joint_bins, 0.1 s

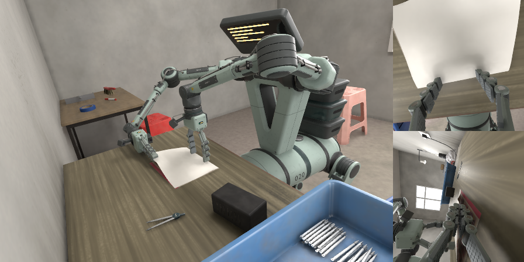R joints 92 38 -128 68 21 68 148, 623 -73 35, -6 99 -15, 1 -15 -99, 1. L joints 112 20 -113 107 107 -71 83, 470 7 22, 0 0 -100, 6 -100 0, 79. Torso joints 214. Camera 826 748 454, -40 -83 -38, -87 48 -13

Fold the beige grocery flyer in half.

128 128 128 128 128 128 128 0 127 128 128 128 127 129 128 175 128
